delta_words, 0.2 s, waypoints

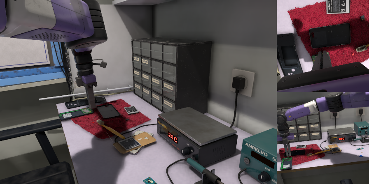R -216 331 840, 7 100 3, 48 0 -88, 5. Camera 367, -1 31 95, 100 3 0

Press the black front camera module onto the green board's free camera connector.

R right 1 down 8 near 1 ccw 1 open 1
